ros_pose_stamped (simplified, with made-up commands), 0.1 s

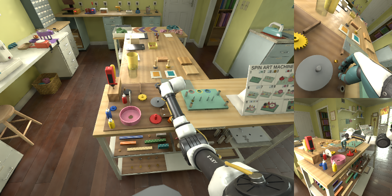R 594 -416 27, 0 0 -100, 90 -45 0, 7, tips 14 35 124, 24 56 126, 7 57 125, -10 40 62, -21 40 56. Base. Head -23 42. Camera 76 -37 617, 67 -28 -69, -39 -92 0
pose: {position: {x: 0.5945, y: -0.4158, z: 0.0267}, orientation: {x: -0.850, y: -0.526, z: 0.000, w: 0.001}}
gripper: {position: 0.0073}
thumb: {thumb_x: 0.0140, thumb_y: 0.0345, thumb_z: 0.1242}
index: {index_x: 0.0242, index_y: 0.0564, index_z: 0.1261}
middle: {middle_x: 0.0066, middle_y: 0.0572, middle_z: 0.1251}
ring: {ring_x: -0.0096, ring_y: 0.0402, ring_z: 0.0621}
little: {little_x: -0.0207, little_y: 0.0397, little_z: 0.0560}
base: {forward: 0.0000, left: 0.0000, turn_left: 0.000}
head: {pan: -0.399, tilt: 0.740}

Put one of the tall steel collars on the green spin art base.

pose: {position: {x: 0.5919, y: -0.4216, z: 0.0457}, orientation: {x: -0.848, y: -0.530, z: 0.000, w: 0.001}}
gripper: {position: 0.0000}
thumb: {thumb_x: 0.0157, thumb_y: 0.0423, thumb_z: 0.1221}
index: {index_x: 0.0223, index_y: 0.0494, index_z: 0.1241}
middle: {middle_x: 0.0064, middle_y: 0.0549, middle_z: 0.1242}
ring: {ring_x: -0.0096, ring_y: 0.0402, ring_z: 0.0591}
little: {little_x: -0.0207, little_y: 0.0397, little_z: 0.0541}
